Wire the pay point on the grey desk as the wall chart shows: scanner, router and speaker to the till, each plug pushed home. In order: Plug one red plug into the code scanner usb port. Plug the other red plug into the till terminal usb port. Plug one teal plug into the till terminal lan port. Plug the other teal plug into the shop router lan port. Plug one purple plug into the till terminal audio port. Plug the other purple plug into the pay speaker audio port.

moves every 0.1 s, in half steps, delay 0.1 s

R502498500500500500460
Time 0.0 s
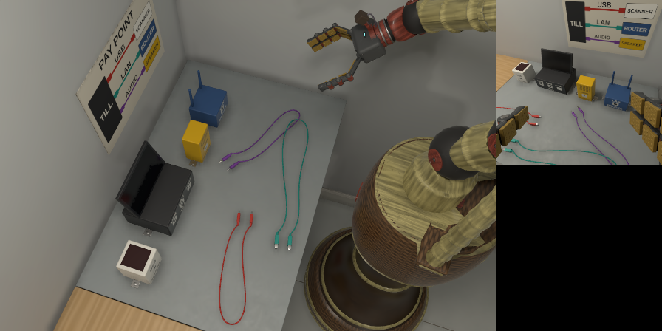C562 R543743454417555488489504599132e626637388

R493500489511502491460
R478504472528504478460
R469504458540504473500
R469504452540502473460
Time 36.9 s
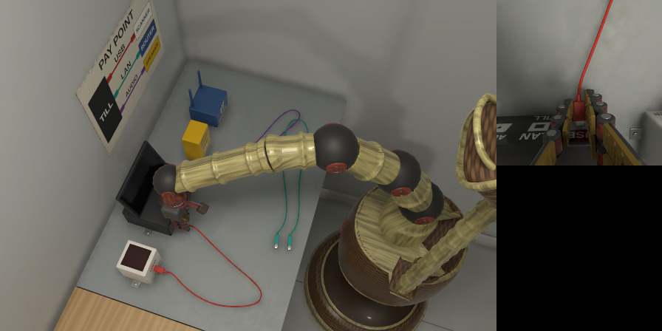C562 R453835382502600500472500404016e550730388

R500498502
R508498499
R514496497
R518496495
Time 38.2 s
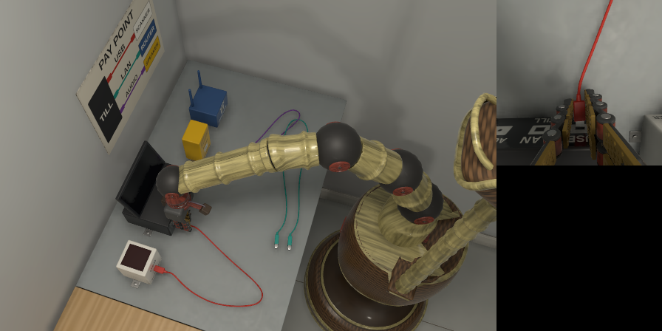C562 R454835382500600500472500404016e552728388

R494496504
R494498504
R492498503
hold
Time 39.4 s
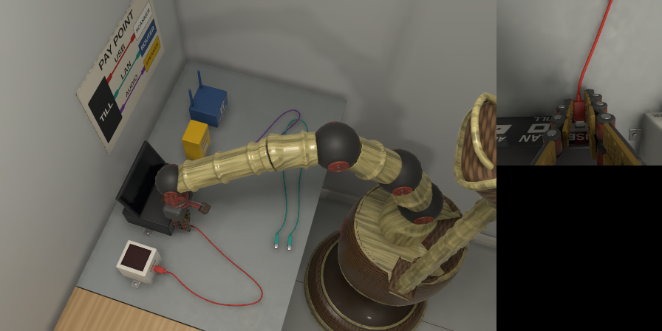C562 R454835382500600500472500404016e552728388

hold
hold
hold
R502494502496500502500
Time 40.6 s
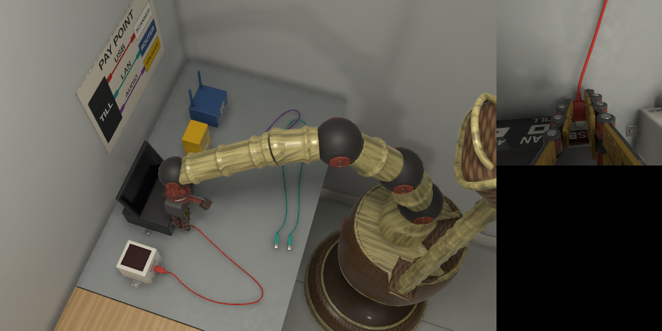C562 R453835382498600492471492405016e553727390

R494492504
R494492504
hold
hold
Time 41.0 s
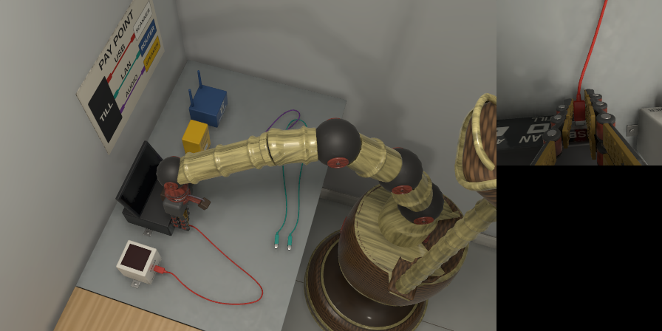C562 R452835382499600492471492405016e552728391

R494494506498500504500
R492496505494500506500
hold
R492496505
hold
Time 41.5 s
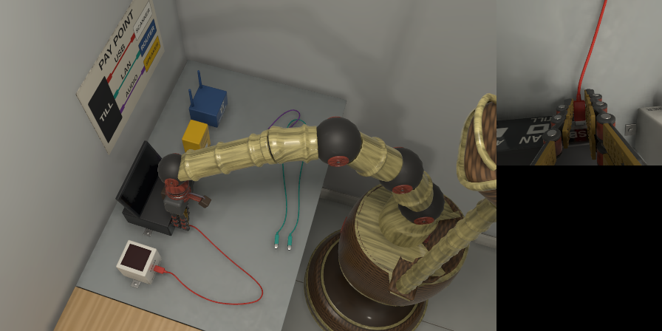C562 R453834382498599489471489405016e552728392

hold
R492496503508500503500
R492496503514500501500
hold
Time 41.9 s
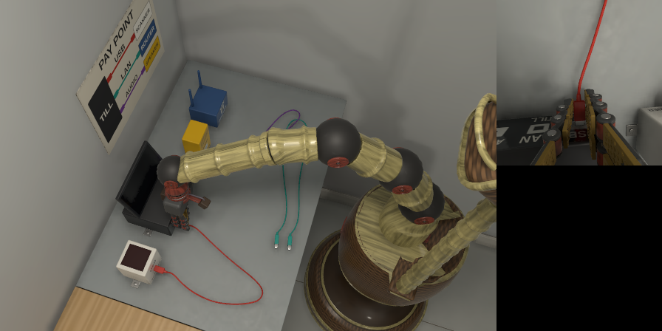C562 R452835382499600493471493405016e552729391

R492496503504500502500
hold
hold
R490496505
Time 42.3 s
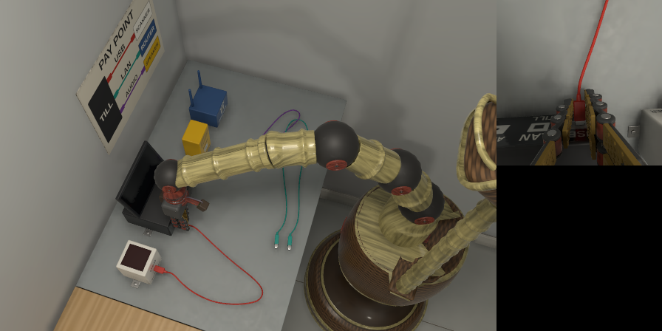C562 R452835382500600495471495404016e551729390

R487496507
R483496507
R481496507
hold
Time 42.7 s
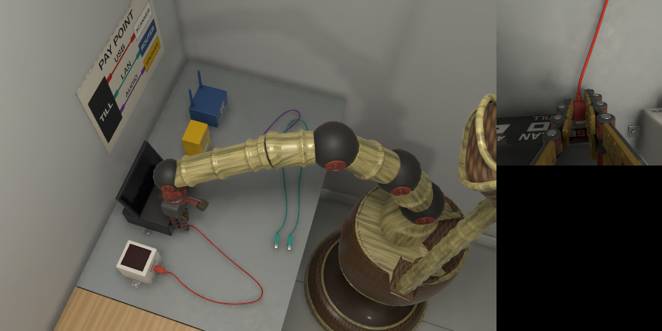C562 R452835382501600495471496404016e550730390

R483496507
R490496505
R496496504
hold
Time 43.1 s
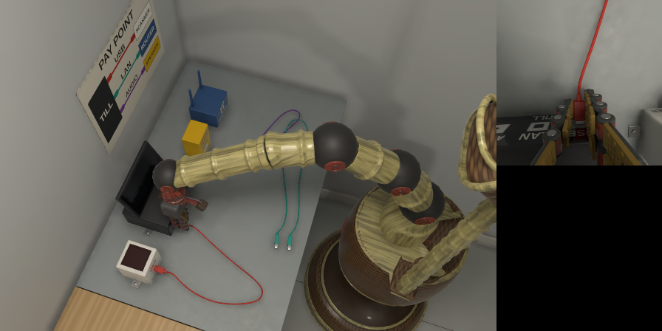C562 R452835382501600495471496404016e549731390

hold
R498494504500500502500
R500492502498500500500
R500490502498500498500
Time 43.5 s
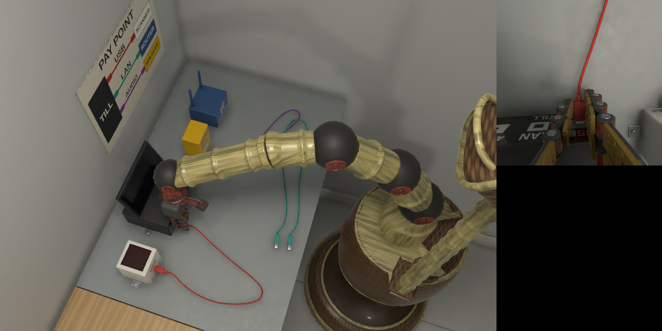C562 R452835382501600495471496404016e550730390

R500490502
R498490504
R496490504
R492490505
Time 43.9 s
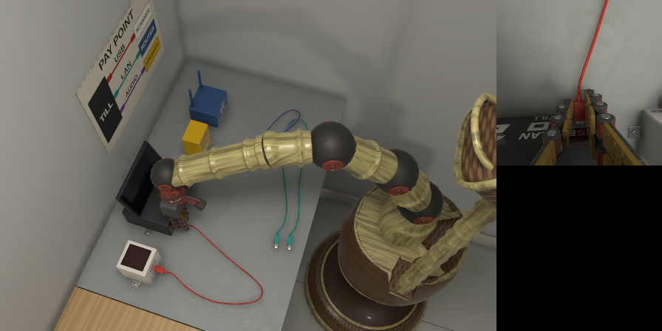C562 R452834382503600494471496404016e550730390

hold
R490490505
hold
hold
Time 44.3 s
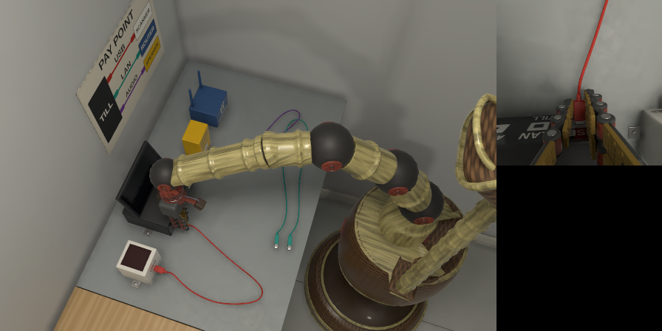C562 R452834382504600494471496404016e549731390

R498492502
R502494500500500504500
R504494500
hold
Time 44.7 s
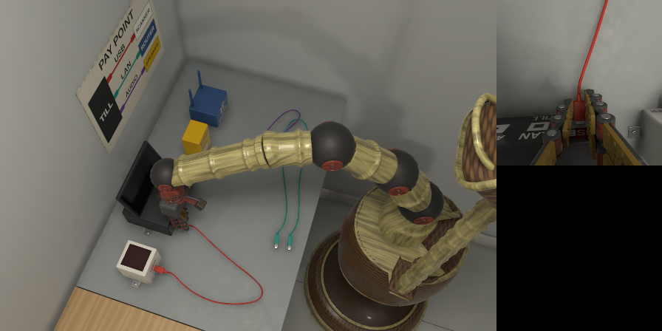C562 R452834382503600494471495404016e549731390

hold
R504494502500500502509
hold
R504492500
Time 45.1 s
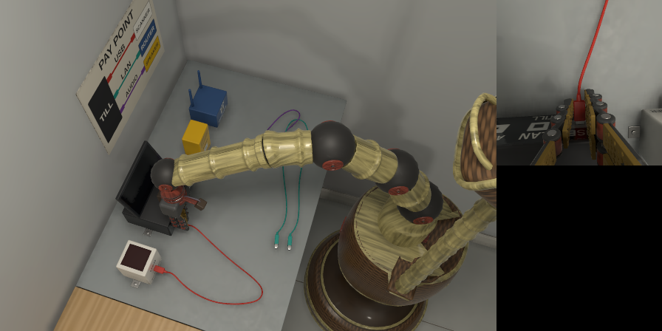C562 R452834382503600494471495404016e550730390

R504492500504502504500
R504492500506502506500
R502492500506500504500
hold
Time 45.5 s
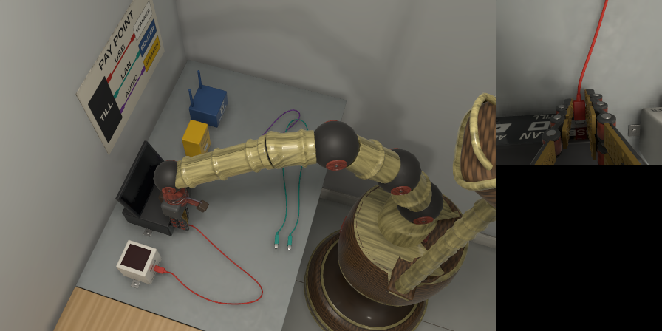C562 R452834382500600497471497404017e552729389

R502496502500500502500
hold
hold
R500496502502500500490
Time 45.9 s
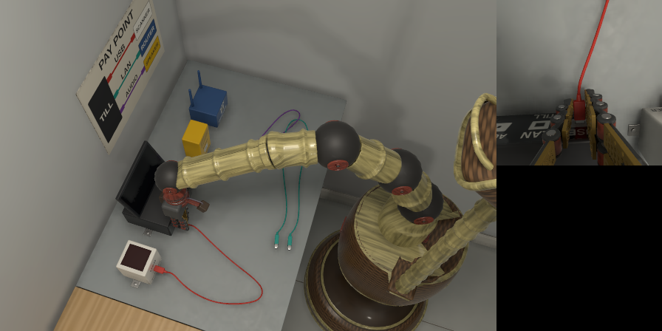C562 R452834382499600497471497404017e552728389

hold
R500496500500500502500
hold
hold
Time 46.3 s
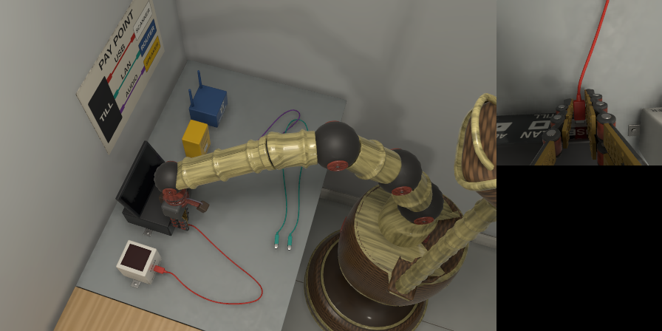C562 R452834382499600498471498404017e552729389

hold
hold
R500494502
R498494504498500502500
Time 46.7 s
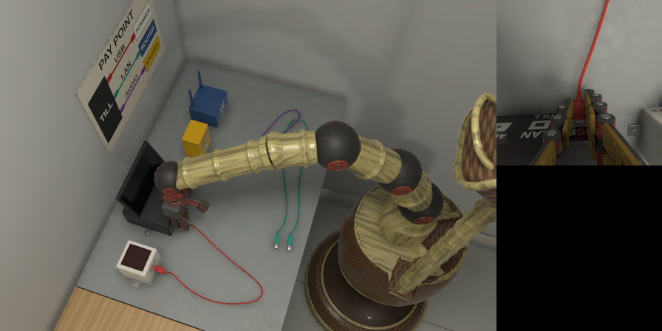C562 R452834382499600498471498404016e552729389

R496494504
R492494505
R487496507
R485496507
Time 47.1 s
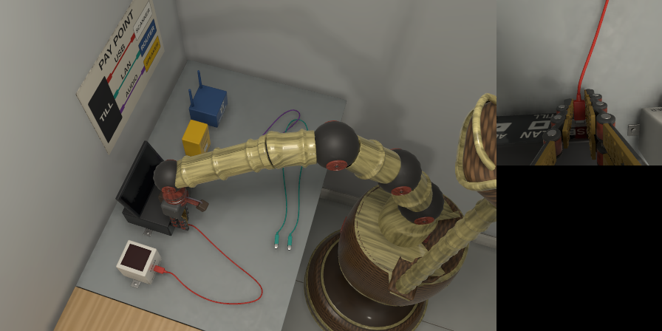C562 R452834382500600496471497404016e551729389

R485496507
R492496505
R500496502
R504496500
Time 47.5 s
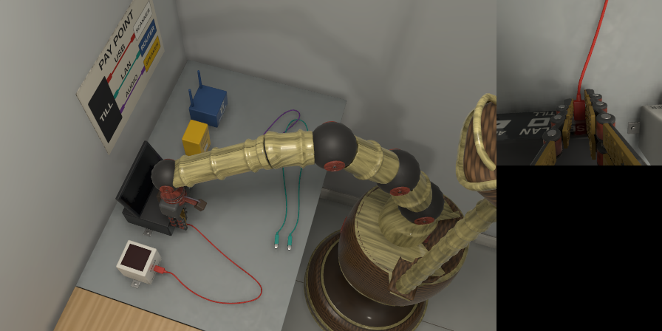C562 R451834383500600496471497404016e550730390

hold
hold
R504494502500500500526
hold
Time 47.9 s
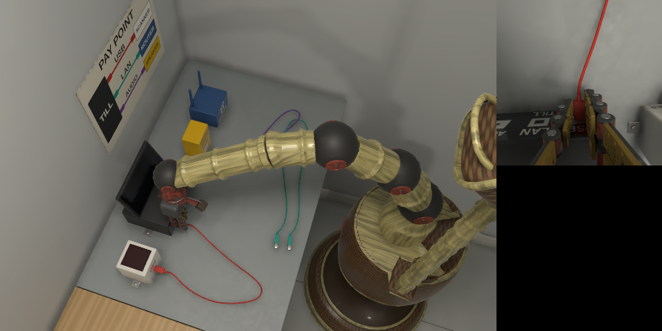C562 R451834382499600497471496404016e551729389

hold
hold
R504496500
hold
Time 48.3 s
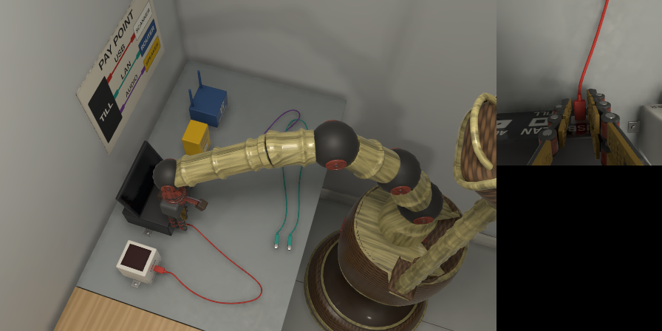C562 R451834383499600496471496404027e551729390

hold
hold
R506492500500500502500
R518472497500498506500
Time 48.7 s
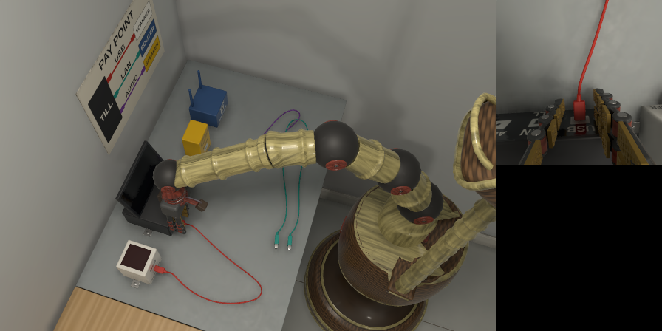C562 R451834382499600497471497404042e551729389

R534450495501496512500
R547446493502490530500
R549454494501484546500
R555460494504480552500
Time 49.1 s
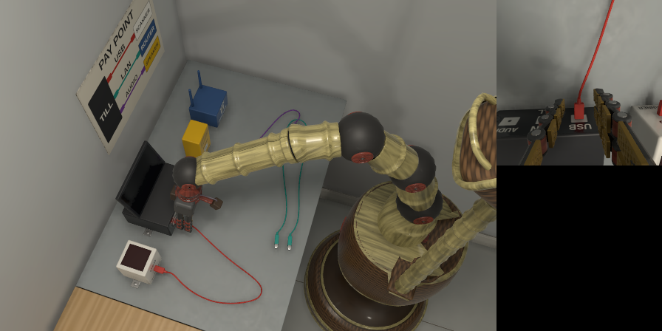C562 R458826381483599497477493403042e564720389

R561466494508476553500
R569470493512468551500
R579472492517464545500
R591474491524458534500
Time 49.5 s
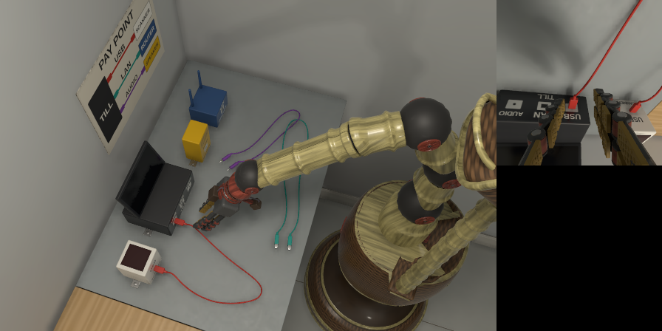C562 R471819380448585495500495400042e594708390

R599480489530454522500
R601484489533452510500
R601490489536452503500
R601494489536450501500
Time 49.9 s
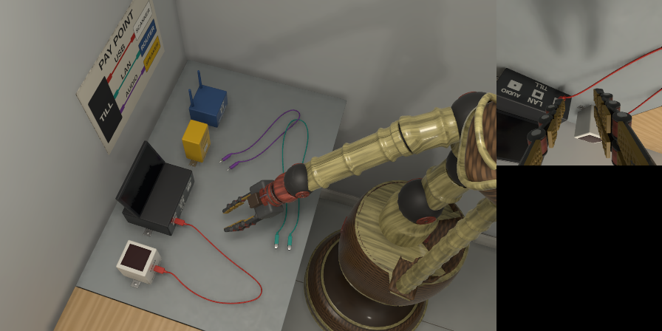C562 R492815377437577493533519408042e620704392

R601498489536450499500
R603500492536450497500
R607506490536450497500
R607512488537452493500
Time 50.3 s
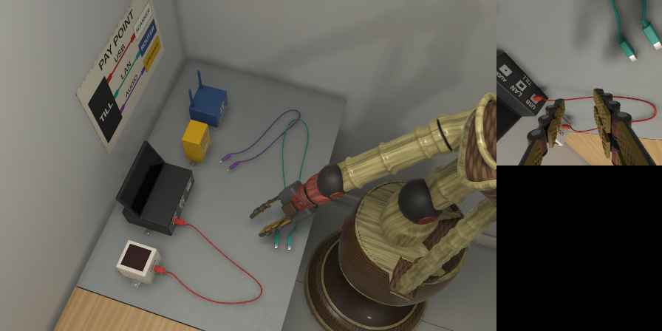C562 R514816375439579491563541434042e641705394

R607518488541456487500e570524535
R599528491541464483500e547524542
R589536495540472481500
R564538499531480482500
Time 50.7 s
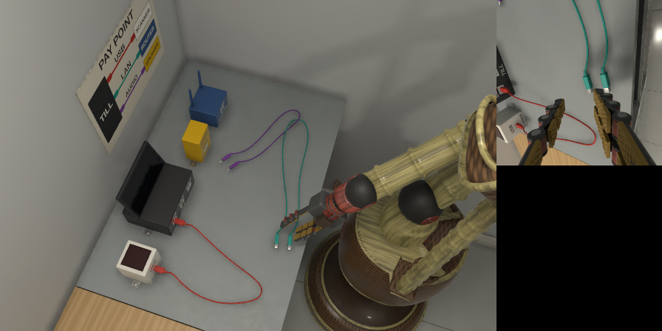C562 R536821373448585498582549471042e657710402

R538540501523488486500
R516538501515494489500
R502530502
R500516502
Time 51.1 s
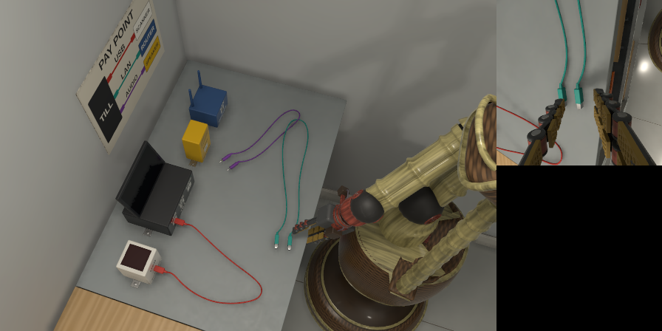C562 R543830373455589508588546486042e653710406

hold
hold
R502498502
R500500500500500500475
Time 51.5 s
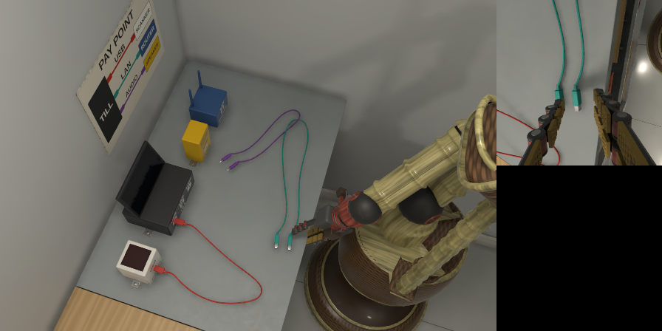C562 R543831373455589508588545485042e651710405

R496506502
R490514505500498500500
R485520507498494502500
R485520507498492502500
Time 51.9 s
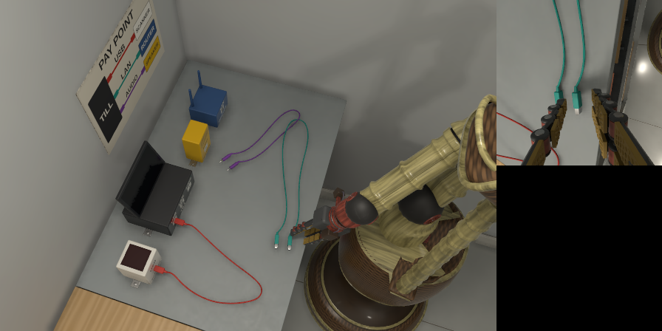C562 R541834374456589507588545486033e648709403

R487518507500492502500
R490518505
R492516503500498500500
R494514502500498500500
